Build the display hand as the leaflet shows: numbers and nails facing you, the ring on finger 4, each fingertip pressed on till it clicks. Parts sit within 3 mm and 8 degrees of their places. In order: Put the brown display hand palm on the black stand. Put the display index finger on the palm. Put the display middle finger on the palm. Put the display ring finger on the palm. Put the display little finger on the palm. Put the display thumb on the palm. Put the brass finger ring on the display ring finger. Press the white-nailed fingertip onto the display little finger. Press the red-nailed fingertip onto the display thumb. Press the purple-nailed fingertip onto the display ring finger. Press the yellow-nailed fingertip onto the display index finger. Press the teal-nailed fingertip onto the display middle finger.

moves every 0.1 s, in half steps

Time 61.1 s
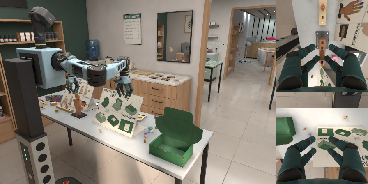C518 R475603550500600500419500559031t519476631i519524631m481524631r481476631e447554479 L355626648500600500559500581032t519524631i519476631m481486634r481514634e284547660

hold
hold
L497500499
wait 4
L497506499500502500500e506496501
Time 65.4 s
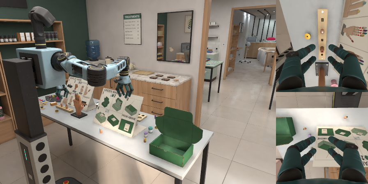C518 R475603550500600500419500559031t519476631i519524631m481524631r481476631e447554479 L316650678500600499559501581032t519524631i519476631m481476631r481524631e260550649

L413584561
L435576547
L460568530
L481556514
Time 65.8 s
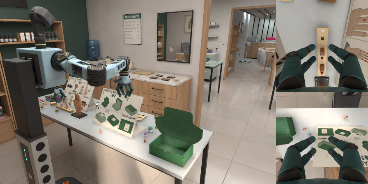C518 R475603550500600500419500559031t519476631i519524631m481524631r481476631e447554479 L305662685500600499559501581032t519524631i519476631m481476631r481524631e263553651

L492544502
L497530499
L499518498
L499510498
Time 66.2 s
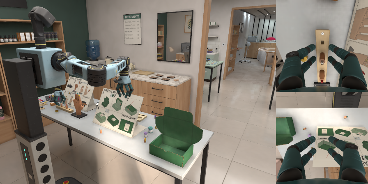C518 R475603550500600500419500559031t519476631i519524631m481524631r481476631e447554479 L304668686500600500559500581032t519524631i519476631m481476631r481524631e266556652

L501506497
hold
hold
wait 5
Lm500509501r500491501
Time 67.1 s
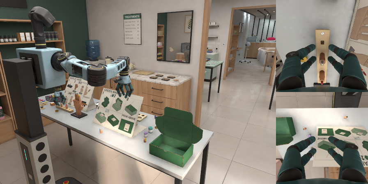C518 R475603550500600500419500559031t519476631i519524631m481524631r481476631e447554479 L305669686500600500559500581032t519524631i519476631m481476631r481524631e267556652

hold
Lm500509501r500490501
Lm500510499r500489499
Lr500492499
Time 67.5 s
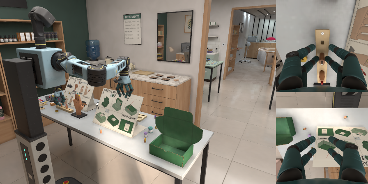C518 R475603550500600500419500559031t519476631i519524631m481524631r481476631e447554479 L305669686500600500559500581032t519524631i519476631m481485632r481515633e267556652

Lm500513497r500487497
Lm500513497r500486496
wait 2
L497484499m500513496
L497464499
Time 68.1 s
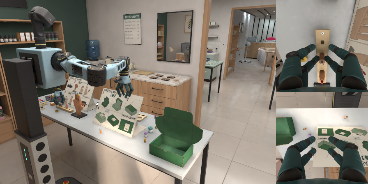C518 R475603550500600500419500559031t519476631i519524631m481524631r481476631e447554479 L304668686500600500559500581032t519524631i519476631m481486634r481514633e266556652

L500440500
L501428497
L514416489
L529410475
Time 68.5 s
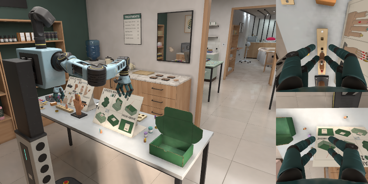C518 R475603550500600500419500559031t519476631i519524631m481524631r481476631e447554479 L305657685500600500559500581032t519524631i519476631m481486634r481514633e260552649

L561414453
L587422435
L606430421e517488516
L612432415e533486527
